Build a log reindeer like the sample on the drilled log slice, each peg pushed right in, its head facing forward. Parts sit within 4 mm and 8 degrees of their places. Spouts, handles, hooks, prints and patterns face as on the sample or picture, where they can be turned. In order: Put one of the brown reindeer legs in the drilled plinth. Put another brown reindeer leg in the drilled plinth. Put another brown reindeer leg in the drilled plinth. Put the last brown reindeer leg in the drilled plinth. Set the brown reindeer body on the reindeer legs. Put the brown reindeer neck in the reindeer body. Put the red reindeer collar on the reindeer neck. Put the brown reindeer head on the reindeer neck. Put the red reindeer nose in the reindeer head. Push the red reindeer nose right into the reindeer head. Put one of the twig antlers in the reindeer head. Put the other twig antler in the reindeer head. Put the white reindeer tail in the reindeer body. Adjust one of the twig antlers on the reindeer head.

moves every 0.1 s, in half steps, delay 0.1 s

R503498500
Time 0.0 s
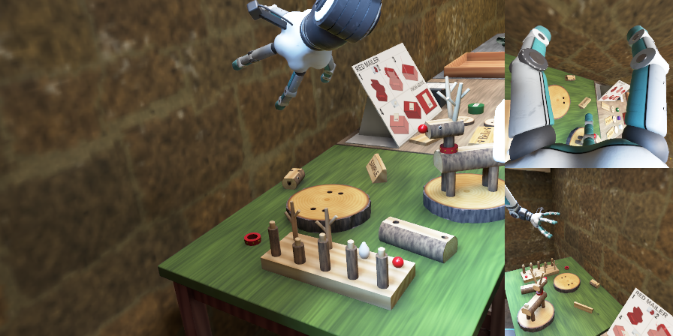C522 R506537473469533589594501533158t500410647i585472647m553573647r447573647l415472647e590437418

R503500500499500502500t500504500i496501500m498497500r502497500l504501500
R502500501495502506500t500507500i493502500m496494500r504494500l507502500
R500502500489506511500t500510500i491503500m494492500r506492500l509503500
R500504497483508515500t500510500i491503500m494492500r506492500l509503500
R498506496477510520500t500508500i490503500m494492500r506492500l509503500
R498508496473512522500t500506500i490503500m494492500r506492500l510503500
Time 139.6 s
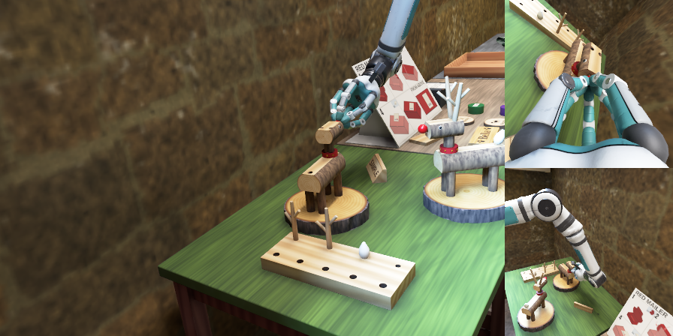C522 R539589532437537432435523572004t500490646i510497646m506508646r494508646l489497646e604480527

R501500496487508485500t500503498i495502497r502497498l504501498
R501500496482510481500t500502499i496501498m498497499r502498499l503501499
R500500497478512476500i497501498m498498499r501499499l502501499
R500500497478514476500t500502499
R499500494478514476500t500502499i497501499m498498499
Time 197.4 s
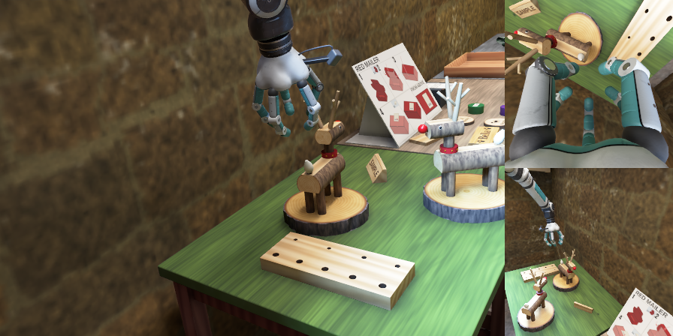C522 R507568477512595527409522465059t500462646i536489646m522530646r478531646l464489646e580446456

R507482513496490502500t500507500i494502500m496495500r504495500l505502500
R511468529491484505500t500510500i491503500m494493500r506492500l509503500
R513460545485480506500t500511500i490503500m494491500r506491500l510503500
R517462563485476506500t500511500i489503500m493491500r507491500l510503500
R518470569486476505500i490503500m493491500r507491500l511503500
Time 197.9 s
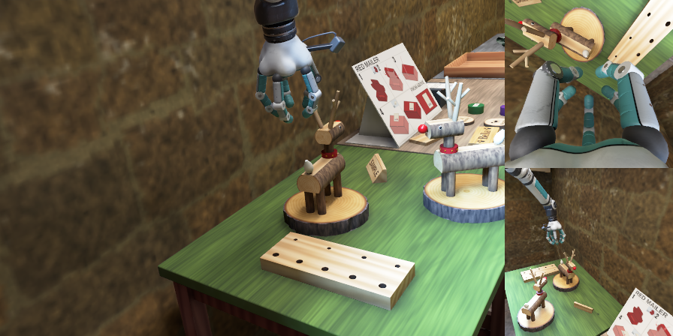C522 R509562484506598521414515452038t500474647i526492646m516522646r484522647l473491646e588439461

R513480555489482501500t500505500i495502500m497496500r503496500l506502500
R510488540493488500500t500504500i496502500m497496500r503496500l504501500
R512492540492488497500t500502499i498501499m499498499r502497499l502501499
R514490551490486493500t500506497i492503496m495493496r505492496l508503496
R516490568486482489500t500501500i499500500m499499500r500499500l502501500
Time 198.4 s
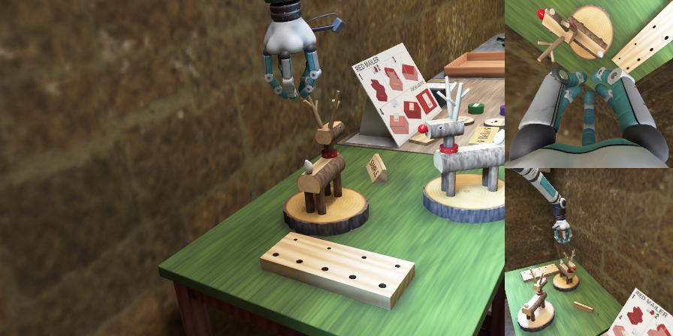C522 R511558498503599512422510438020t500482646i518495646m511515646r490515646l481494646e590438468

R517492576481480483500t500502499i496501498m498497498r502497498l503501498
R516496571479482481500t500506497i491503495m495493495r506493495l508502496
R516500558478484483500t500498501i502499501m501502501r499502501l499499501
R514504544481486485500i505498503m503504503l496499503
R513506535483488487500
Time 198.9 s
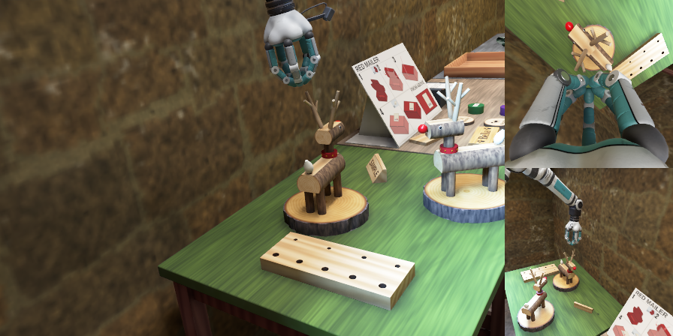C522 R515557515518598495435508425012t500485645i513496644m508511644r492511644l487495644e585447480

R509506525486492492500
R508504516491496495500r499501501
R505500506497498498500
R503500502
hold
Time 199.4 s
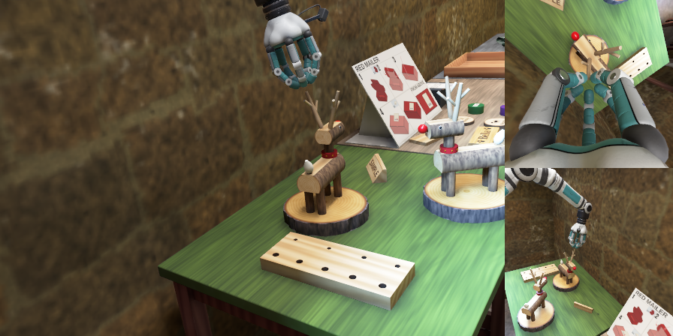C522 R517559520524596488439505421019t500482646i517494646m510514646r490514647l483495646e582452484

R504498501500500500500
hold
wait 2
R504506501
R507516500
R511526499498500499500
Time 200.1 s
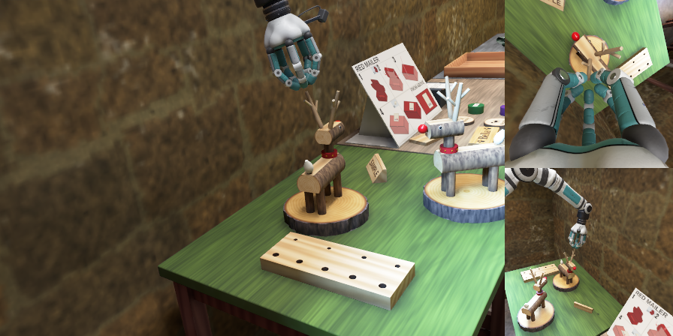C522 R517561520524596488440505421019t500482646i517494646m510514646r489514647l483495646e582453485

R512530497
R511526496
R508518496
R506510499
hold
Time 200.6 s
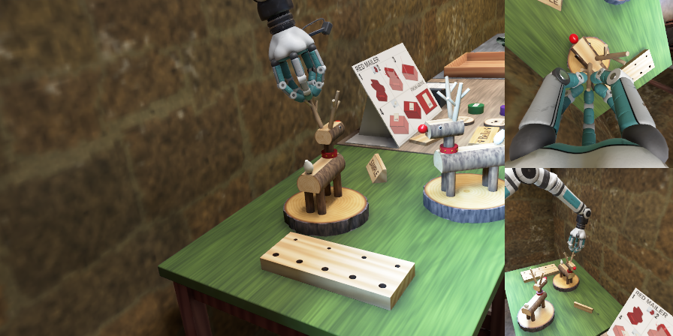C522 R519567519525596487440505421019t500482646i517494646m510514646r489514647l483495646e581454485

hold
Rt500502500i499500500m500499500r501498500l501500500
Rt500505500i496501500m498497500r503496500l504501500
Rr503496500
Rt500505500i496502500m497496500r503495500l504501500
Rt500505500i496502500m497496500r504495500l504501500
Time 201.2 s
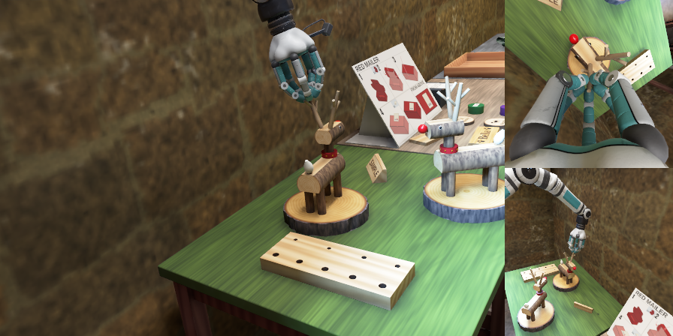C522 R519567519525596487440505421009t500488647i513496647m508511647r493510647l487496647e581454486

Rt500505500i496502500m497496500r504495499l504501500
Rt500505500i495501500m497496500r505494501l505502500
Rt500503499i494502499m496495499r503495501l506502499
Rt500501499i496501500m499499499r501498498l507502501
Rt500504498i497501498m498497498r503496496l509503500
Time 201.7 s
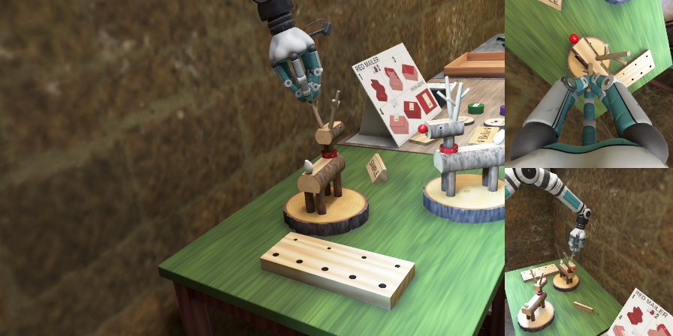C522 R519567519525596487440505421005t500489648i510497648m506509648r494509650l489497649e581454485

Rt500508496i492503495m495493495r508489494l509503494
Rt500511494i487505491m491488492r511485491l512504489
Rt500512494i484505490m490486490r512483490l513504488
Rr511484489
R504500501t500512493r512484488
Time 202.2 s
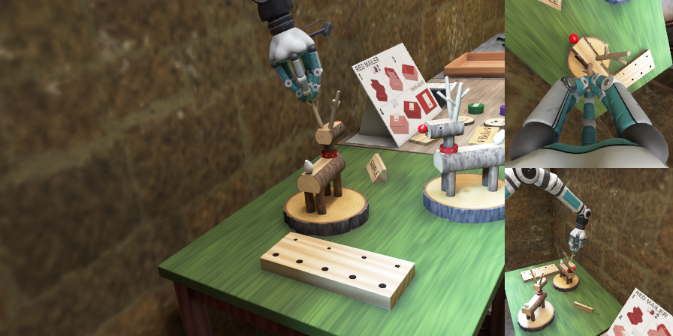C522 R519567519525596487440505421002t500491648i509497647m506508647r495507650l491497647e581454485

hold
Rt500513492i484506490m490487490r512483488l515505490
R504500498i483506489m490486489r513482487
Rl516505489
hold
Rm490487490
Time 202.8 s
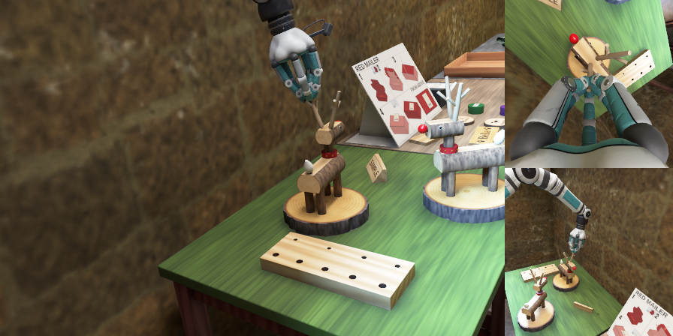C522 R519567519525596487439505421002t500491647i509497647m506508647r495508650l491497647e581454485

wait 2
R504500501499498502500
R504500501499494502500
R504500501496490502500
R503500500496486502500
R502500501496486502500
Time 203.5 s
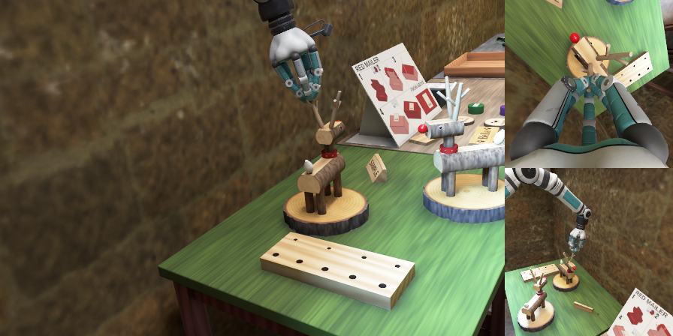C522 R519567519524596487445502417002t500491647i509497647m506508647r495508650l491497647e581454486

R503500500496490502500
R504500501
hold
hold
hold
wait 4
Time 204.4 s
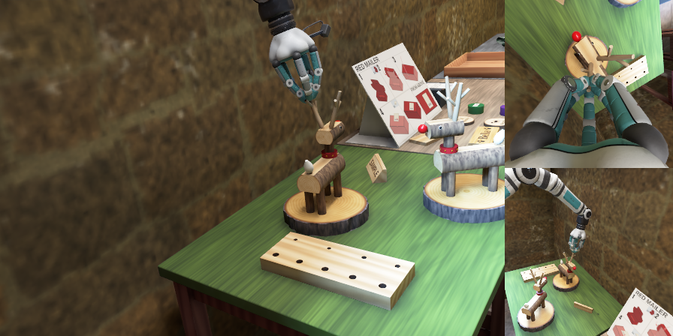C522 R519567519524596486449501414002t500491647i509497647m506508647r495508650l491497647e581454486

R503498500
hold
Rt500510494i488505492m492490493r510486490l512504492
Rt500503498i496502498m497497498r503495497l504502498
Rt500499500i501500500m500501500r500500499l499500500
Rr499501499
Rt500499500m500500499r499501499l499500500
Ri501500500m501501500r500501499
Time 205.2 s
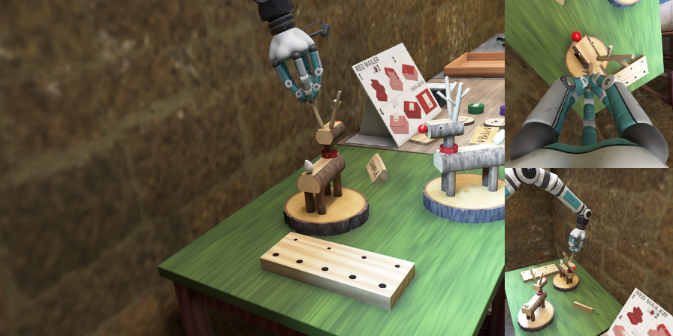C522 R519567519524596486449501414006t500489648i511497647m506509647r494509650l489496647e581454486

Rt500497500i503499500m502502500r499502499l497499500
Rt500493499i507498499m504505499r496505498l494498499
Rt500494499i506498499m504505499
Rt500497499i503499500m502503500l497499500
Rr499501500
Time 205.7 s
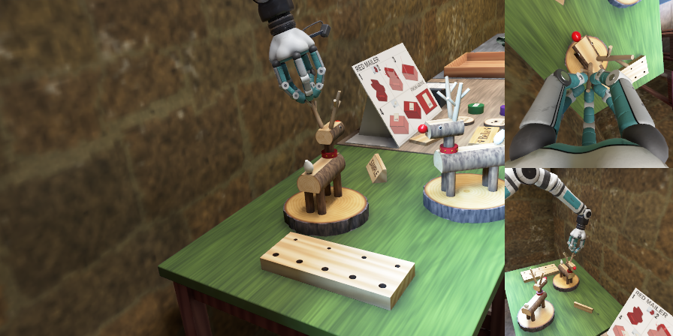C522 R519567519524596486449501414018t500483647i516495646m510514646r490514647l484495646e581454486

hold
hold
Rr500500499
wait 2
R500488503
R496476505
R495466506503500502500
R495460504505502506500t500498500i502499500m501501500r499501500l498500500
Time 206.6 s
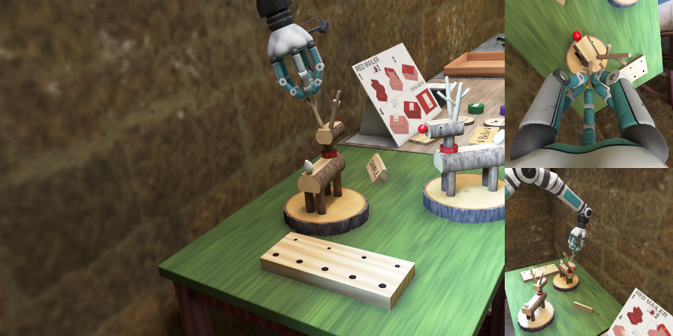C522 R517562520523597488448501414018t500483646i516495647m510514647r490514646l484495647e582453485

R498456499509506515500t500495500i505498500m503504500r497504500l495498500
R502454494513510520500t500492500i508497500m505507500r495507500l492497500
R503452492515512524500t500490500i510497500m506509500r493509501l490497500
R503452492513512523500t500489500i511497500m507509500r493509501l489497500
R505460494509510517500t500489500i511496500m507510500r493509500l488496500
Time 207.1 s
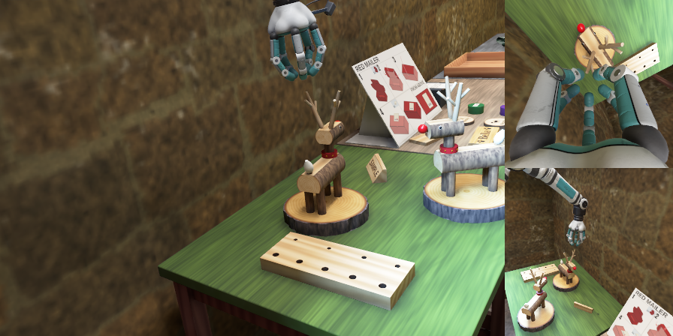C522 R517551519506600497441501419040t500471647i527491647m516523647r483523647l474492646e593440479

R504470495507508513500t500491500i510497500m506508500r494508500l490497500
R504472495507508513500
R504470495507508513500
R504472495505506509500
R505480496502504507500
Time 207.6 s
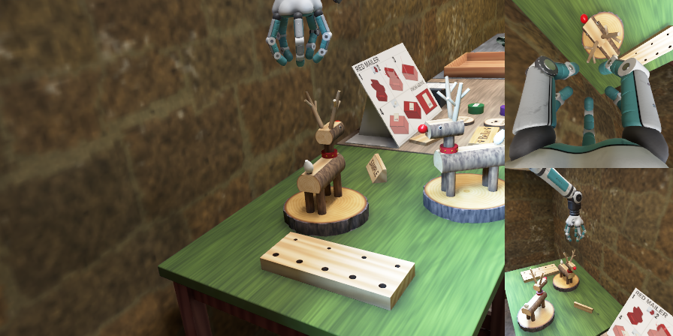C522 R516544517494600503436499424059t500462647i536488647m522530647r478531647l464488646e600433474

R503490500502502504500
R503496500
R503498500
hold
hold
